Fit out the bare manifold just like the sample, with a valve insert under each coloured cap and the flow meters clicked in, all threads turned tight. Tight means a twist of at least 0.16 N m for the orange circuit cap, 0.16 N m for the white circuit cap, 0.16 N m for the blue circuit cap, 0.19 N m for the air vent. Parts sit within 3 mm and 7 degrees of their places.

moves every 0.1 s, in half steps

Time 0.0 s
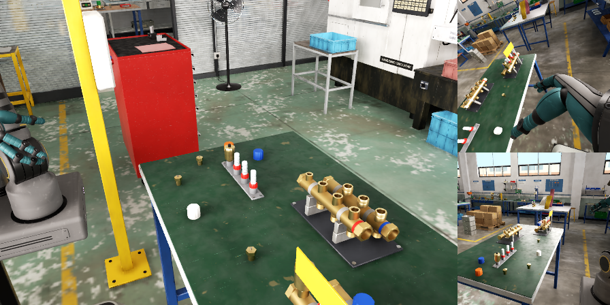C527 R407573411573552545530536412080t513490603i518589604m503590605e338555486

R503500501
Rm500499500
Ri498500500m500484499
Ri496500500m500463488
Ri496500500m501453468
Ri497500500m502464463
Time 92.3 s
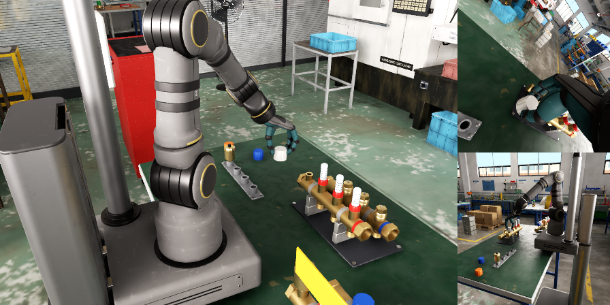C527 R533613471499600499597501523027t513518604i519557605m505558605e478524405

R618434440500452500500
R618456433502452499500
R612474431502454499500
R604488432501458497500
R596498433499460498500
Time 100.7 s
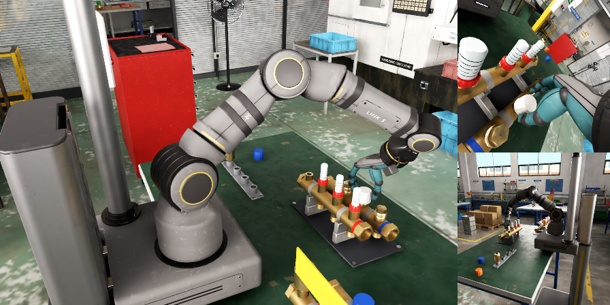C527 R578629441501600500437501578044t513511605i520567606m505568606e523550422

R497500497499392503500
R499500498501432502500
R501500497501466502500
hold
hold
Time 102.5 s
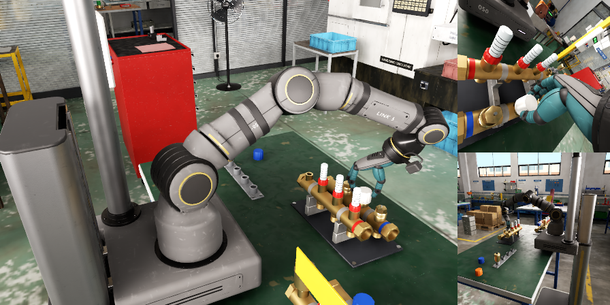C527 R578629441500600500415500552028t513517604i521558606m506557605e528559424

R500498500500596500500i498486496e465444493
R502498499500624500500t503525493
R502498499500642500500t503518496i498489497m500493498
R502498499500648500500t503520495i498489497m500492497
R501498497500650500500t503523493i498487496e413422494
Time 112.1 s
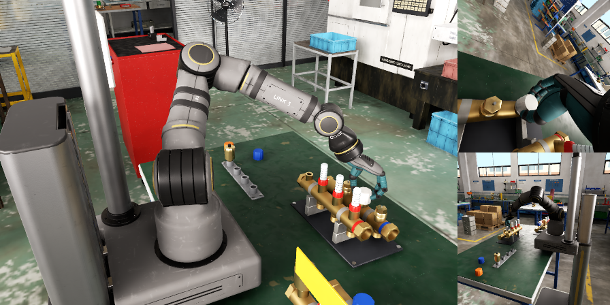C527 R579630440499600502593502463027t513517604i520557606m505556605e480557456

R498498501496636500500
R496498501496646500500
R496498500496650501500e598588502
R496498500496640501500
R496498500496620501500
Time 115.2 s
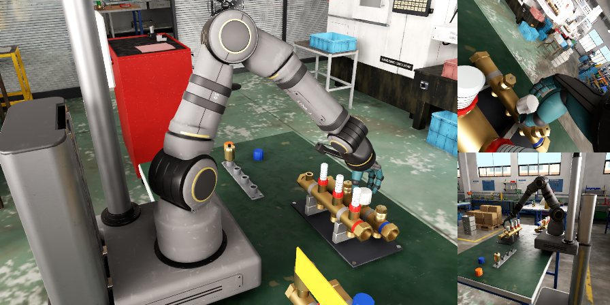C527 R578630440500600499578501563045t513511604i520568605m506568605e499532420

R503498501503358501500
R500500500503352501500
R497502497501350502500
R496504495501350504500
R496504495500350504500e586584511
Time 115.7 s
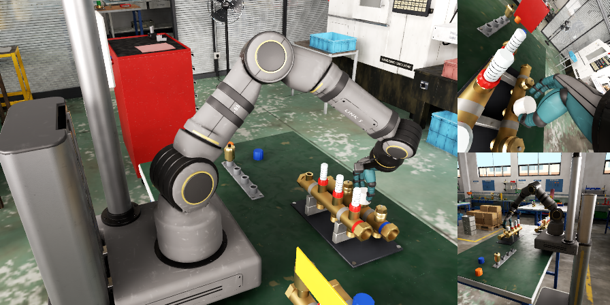C527 R578629441502600500484501599045t513511604i520568605m506568605e515542420

R496504495500350504500
R496502495499364503500
R498502494499384503500
R498500494499420503500
R499500496499456503500
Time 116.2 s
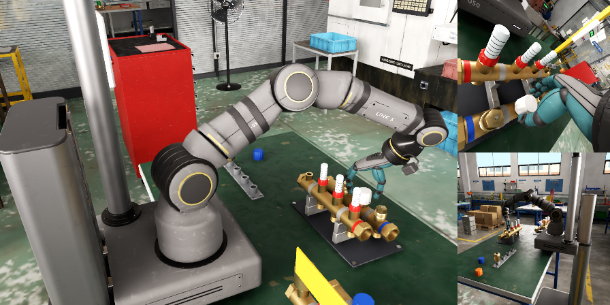C527 R578630441500600500415500553045t513511604i520568605m506568605e528557423

R499500498
R499500498500496500500
hold
hold
Rt500504500i500496500m500496500
Rt500505500i500495500m500495500
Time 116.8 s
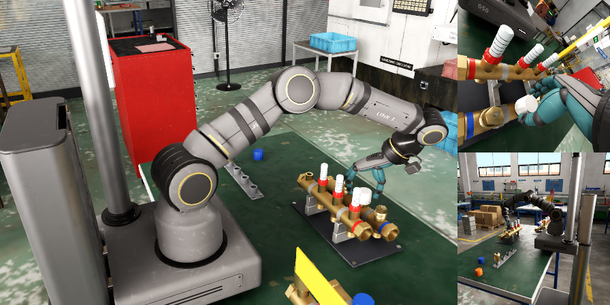C527 R578630440500600500413500550041t513512604i520566605m506566605e528558423

Ri500495500
Rt500504500i500495500m500495500
R502500499500502500500t500499500i500495500m500495500
Ri500495500
Ri500495500m500495500
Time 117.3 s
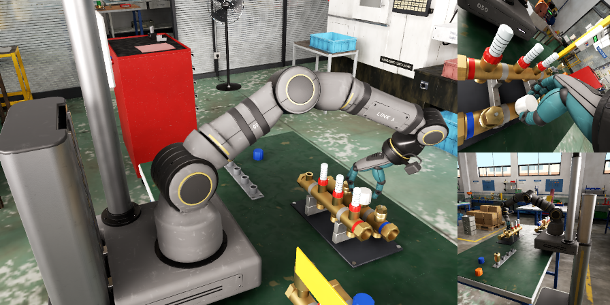C527 R578630441500600500414500551033t513514604i521559605m506559605e528558423

R500498500500506500500i500498500m500495500
R500498500500530500500i499500500m500495500e490484502
R502498499500560500500t500506500i499497499m500499499
R502500499500596500500t501515498i499492498m499495497
R502500499500622500500t502524495i499488497m499491496
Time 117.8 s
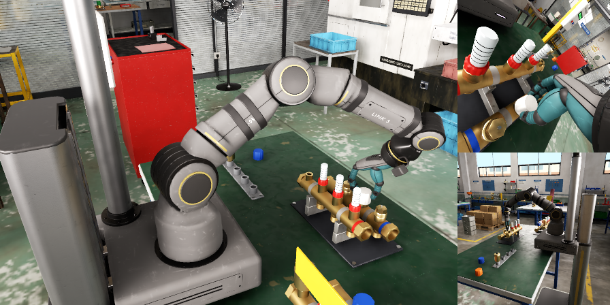C527 R578630441500600500438501578028t512516604i520557605m505557605e526554422

R502498499500638500500t502520495i499490497e434422490
R502498499500646500500t502517497i498492498m500493498
R502498499502648499500t503519495i498491497m500492497
R499498498502648499500t504522494i498490497m499491496
R499498498500648500500t504523494i499489497e410440495
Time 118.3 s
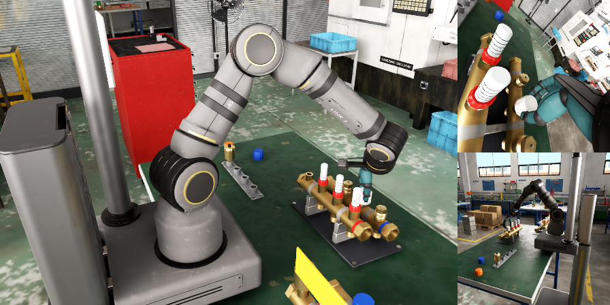C527 R579630441500600500536500593027t511516604i520556605m505556604e511538420

R499500498500646500500
R499500498500632500500
R497500497500616500500
R497502499500604500500
R497504499498598501500e432536616
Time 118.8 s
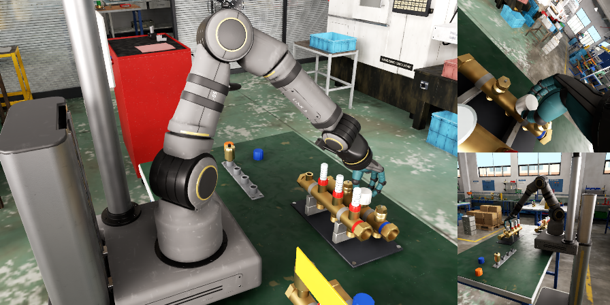C527 R578630440498600500595502530027t512518604i521558605m505557604e497532422

R498502501497596499500t504520494i497486496m500488496
R499498503497596497500
R500496504497602497500t502521494i498487497m500490497
R500496504497610497500
R500498504497622499500
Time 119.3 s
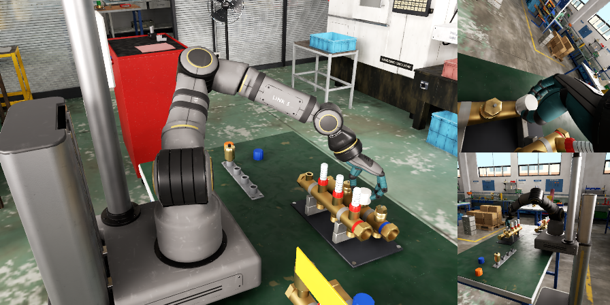C527 R578630440499600502591502458027t512518604i520558606m505557605e481556455

R499498503496634500500e515670565
R500500500496644500500
R498500501496648501500
R498500501496640501500
R498500501496622501500e609536476
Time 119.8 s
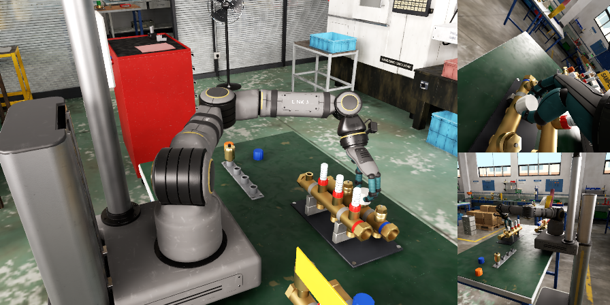C527 R578630440501600502514502401027t510518604i520558606m505558605e491581463

R498500501495588504500t506521494m500488495
R500500500497552503500
hold
hold
hold
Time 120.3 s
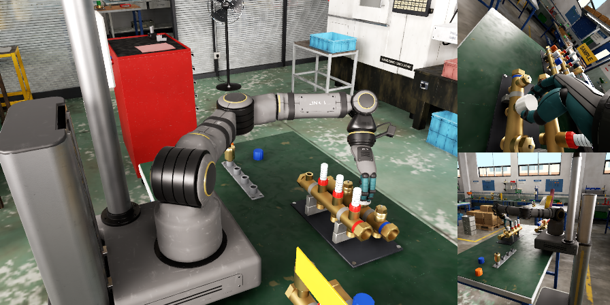C527 R578630440501600500483500402027t512518604i520558606m505557605e501584459

hold
Rt504517496i498491497m499492497
Rt501506499i499497499m500497499
Rt500499500i500501500m500501500
R500498500501496502500t500499500
R500500500499470503500t500498500i500501500m500501500
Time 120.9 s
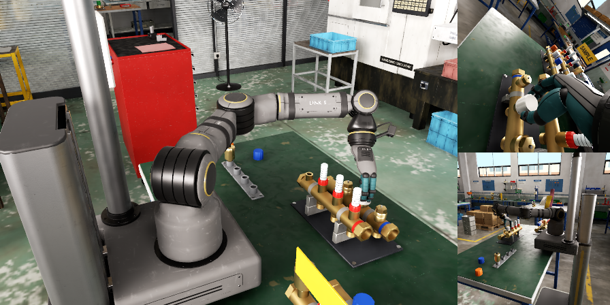C527 R578630440500600500483501401031t511516604i520560606m505559605e502583459

R500500500499440503500t500498500i500502500m500502500
R500500500500400500500t501495500i500507500m500506500e412486527
R500500500500374500500t501495500i500510499m500509500
R502498499499356498500i500507499
R501498497497352499500i500502500m500503500e412406490
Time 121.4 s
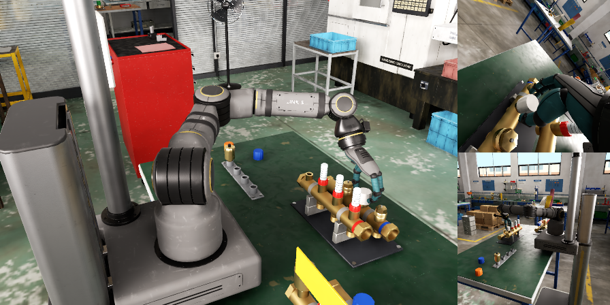C527 R578630440499600502548502412044t512511604i520569605m505568605e485578463

R499498498497358499500
R499500496497368499500
R499502496499380498500e530320393
R500504496499392498500t500501500
R501502497499400498500
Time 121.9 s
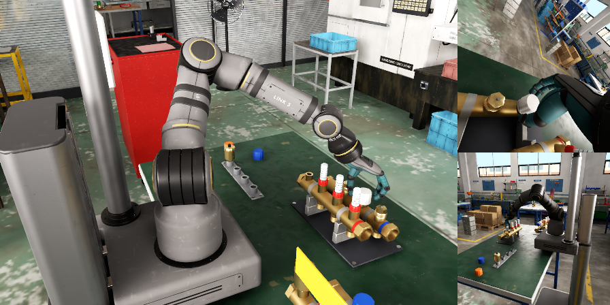C527 R578631440498600501599502487045t512511604i520568606m505568605e484547448

R502496499499402498500
R503488501500400496500
R505482502502396495500e554470394
R505486502503388497500
R506492504504374499500
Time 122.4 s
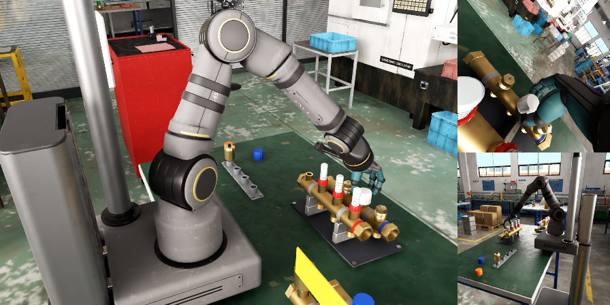C527 R578630440500600499583501555044t512511604i520568606m505568605e499532420

R503498503502360499500
R500500500503352501500
R497502497501348502500
R496502495501348504500e592576510
R496504495500348504500
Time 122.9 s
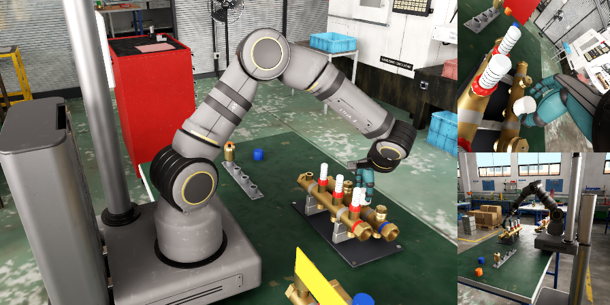C527 R579630441502600500496500600044t512511604i520568606m505568605e515542420

R496504495500348504500
R496504495499356503500
R498502494499376503500e548576517
R498500494499408503500
R499500496499446503500
